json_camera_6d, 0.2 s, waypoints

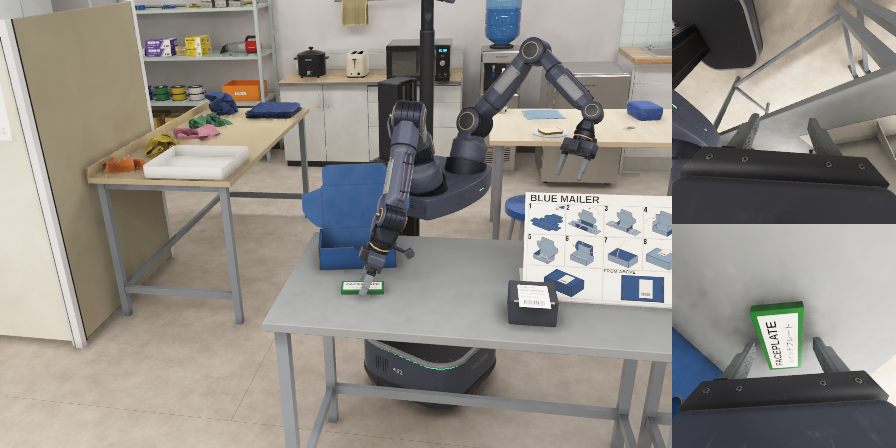R 82 176 1864, -33 86 39, -7 39 -92, 82. L 803 -171 2188, -35 94 5, 64 28 -72, 70. Base. Camera 912, -5 -92 -39
{"right": {"position": [0.082, 0.176, 1.864], "rotation": [0.941, 0.332, 0.070, -0.070, 0.393, -0.917], "gripper": 0.082}, "left": {"position": [0.803, -0.171, 2.188], "rotation": [0.690, 0.215, 0.691, 0.636, 0.277, -0.721], "gripper": 0.070}, "base": [0.000, 0.000, 0.000]}

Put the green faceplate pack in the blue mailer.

{"right": {"position": [0.082, 0.177, 1.865], "rotation": [0.941, 0.332, 0.069, -0.071, 0.391, -0.918], "gripper": 0.049}, "left": {"position": [0.803, -0.171, 2.188], "rotation": [0.695, 0.224, 0.683, 0.626, 0.278, -0.728], "gripper": 0.070}, "base": [0.000, 0.000, 0.001]}
